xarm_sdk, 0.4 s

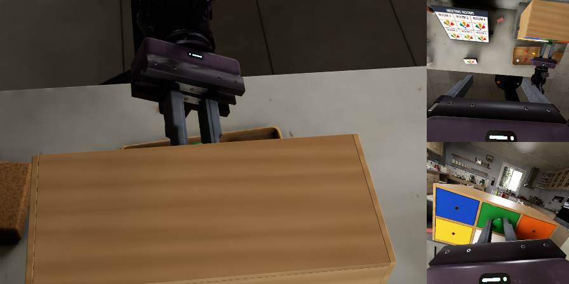R 598 -20 211, 100 0 0, 0 -92 40, 24. L 499 247 483, 0 0 -100, 0 -100 0, 110. Camera 1000 -68 754, -60 10 -79, 11 99 4
right.set_servo_cartesian([597.8, -19.9, 211.3, 89.4, -66.7, 90.6])
right.set_gripper_position(185)
left.set_servo_cartesian([499.0, 247.0, 483.1, 179.9, 0.1, 0.0])
left.set_gripper_position(850)

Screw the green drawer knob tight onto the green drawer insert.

right.set_servo_cartesian([600.0, -19.8, 211.3, 90.5, -66.3, 89.6])
right.set_gripper_position(301)
left.set_servo_cartesian([500.0, 246.5, 482.9, 180.0, 0.0, 0.0])
